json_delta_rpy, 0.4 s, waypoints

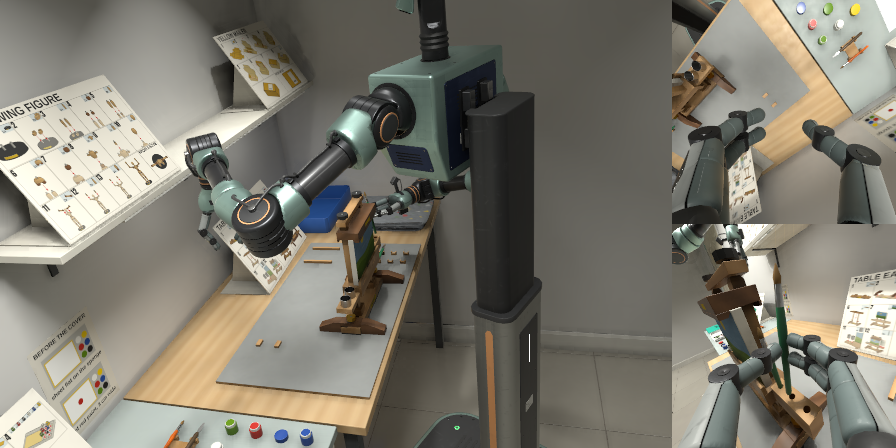R 405 -118 244, 28 96 -6, 94 -28 -17, 4, tips 0 -10 145, 12 10 147, -12 11 146. L 409 434 417, 0 0 -100, 35 94 1, 41, tips 0 29 145, 12 -29 147, -12 -28 146. Base. Camera -661 1116 992, 64 -64 -42, -74 -65 -15

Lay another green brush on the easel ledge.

{"right": {"position": {"x": -1.8, "y": 11.6, "z": -14.2}, "rotation": {"roll": 0.4, "pitch": -9.7, "yaw": 9.6}, "grip": 0.00, "thumb": {"thumb_x": 0.0, "thumb_y": 21.6, "thumb_z": -11.9}, "index": {"index_x": 0.0, "index_y": -19.7, "index_z": -9.8}, "middle": {"middle_x": 0.0, "middle_y": -15.4, "middle_z": -7.5}}, "left": {"position": {"x": 0.3, "y": -0.2, "z": 0.0}, "rotation": {"roll": -0.1, "pitch": 0.2, "yaw": 0.1}, "grip": 0.33, "thumb": {"thumb_x": 0.0, "thumb_y": 0.1, "thumb_z": -0.1}, "index": {"index_x": 0.0, "index_y": -0.3, "index_z": -0.3}, "middle": {"middle_x": 0.0, "middle_y": -0.1, "middle_z": -0.1}}, "base": {"forward": -0.1, "left": -0.3, "turn_left": -0.1}}
